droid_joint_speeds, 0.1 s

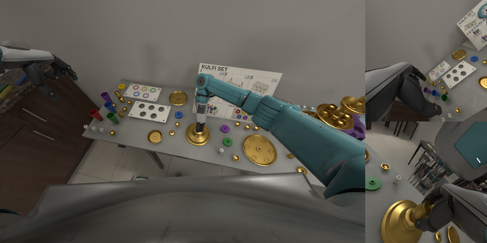R joints 60 13 -72 57 89 -101 -123, 408 -108 108, 0 0 -100, -97 25 0, 39, tips 15 19 124, 23 73 125, 6 73 125. L joints 32 61 1 125 69 -97 23, 410 350 395, 0 0 -100, -98 20 0, 50, tips 15 -2 125, 15 -91 126, 6 -43 74. Torso joints 440. Base. Head -3 59. Camera 99 -3 662, 52 -3 -85, -5 -100 0

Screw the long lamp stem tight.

[-0.16, 0.24, 0.24, 0.28, 0.07, 0.28, 0.68, 0.75, 0.000, 0.000, 0.000, 0.000, 0.000, 0.000, 0.000, 0.000, 0.000, 0.01, 0.00, -0.01, 0.00, 0.00, 0.00, 0.00, 0.48, 0.000, 0.000, 0.000, 0.000, 0.000, 0.000, 0.000, 0.000, 0.000, 0.000, 0.000, 0.000, 0.00, 0.00, 0.00]
